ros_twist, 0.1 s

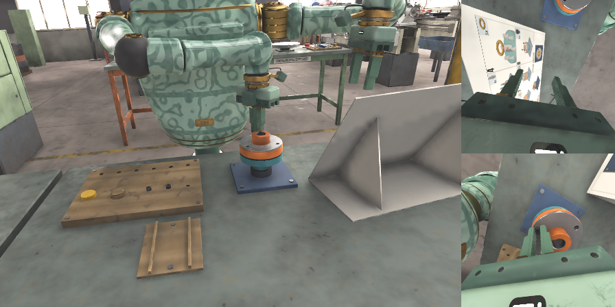R 285 145 106, 0 0 -100, 75 66 0, 11. L 386 374 242, 1 -9 -100, -100 -2 0, 59. Base. Camera 1065 1 408, -90 8 -43, 11 99 -5

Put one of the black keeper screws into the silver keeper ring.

right_twist: {linear: {x: 0.000, y: 0.000, z: 0.000}, angular: {x: 0.02, y: 0.01, z: -0.41}}
right_gripper: {position: 0.026}
left_twist: {linear: {x: 0.000, y: 0.000, z: 0.000}, angular: {x: 0.00, y: 0.00, z: 0.00}}
left_gripper: {position: 0.059}
cmd_vel: {linear: {x: 0.000, y: 0.000}, angular: {z: 0.00}}
